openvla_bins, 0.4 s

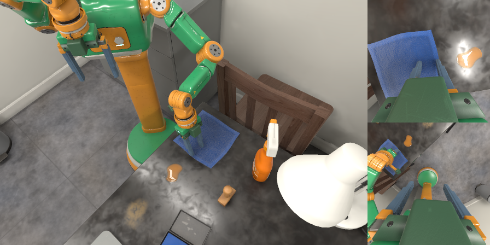R -226 -127 670, 8 55 83, -99 11 3, 80. L 44 91 898, 24 68 69, -73 59 -33, 37. Camera 1576, -8 -55 -83

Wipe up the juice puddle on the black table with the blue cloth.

128 128 128 128 128 128 255 128 128 128 128 128 128 105
